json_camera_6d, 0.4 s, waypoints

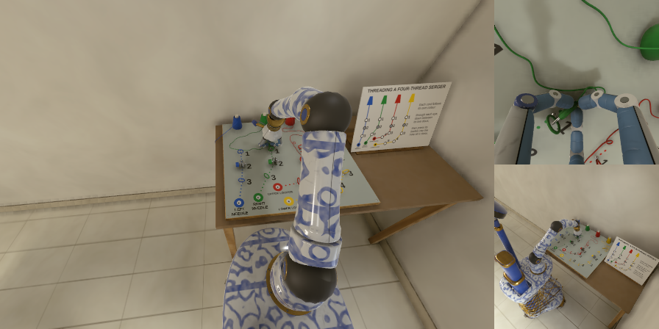R 110 -105 900, -3 40 92, 84 -49 24, 10, tips 0 -13 132, 10 6 131, -11 7 132. Base. Head -6 51. Camera 1431, 0 -62 -78
{"arm": {"position": [0.110, -0.105, 0.900], "rotation": [-0.542, -0.776, 0.322, 0.840, -0.489, 0.237], "gripper": 0.010, "thumb": [0.000, -0.013, 0.132], "index": [0.010, 0.006, 0.131], "middle": [-0.011, 0.007, 0.132]}, "base": [0.000, 0.000, 0.000], "head": [-0.113, 0.897]}

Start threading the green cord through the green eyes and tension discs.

{"arm": {"position": [0.113, -0.089, 0.889], "rotation": [-0.544, -0.763, 0.349, 0.839, -0.485, 0.246], "gripper": 0.008, "thumb": [0.000, -0.013, 0.131], "index": [0.011, 0.006, 0.131], "middle": [-0.010, 0.006, 0.131]}, "base": [0.000, 0.000, 0.000], "head": [-0.111, 0.897]}
